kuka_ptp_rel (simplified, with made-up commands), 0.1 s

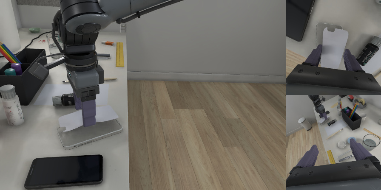R joints 28 51 -49 101 -46 10 -138, 447 -107 253, 14 84 -53, 96 -24 -12, 94. L joints 19 33 -15 60 -68 -51 -88, 454 408 50, 0 0 -100, 40 -92 0, 64. Torso joints 728. Base. Camera 364 861 374, -9 -85 -51, -100 7 7

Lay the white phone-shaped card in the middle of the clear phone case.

L: PTP_REL {A1 -0.16, A2 0.21, A3 -0.07, A4 -1.03, A5 1.17, A6 0.71, A7 -0.54}
L: GRIP(63.8)
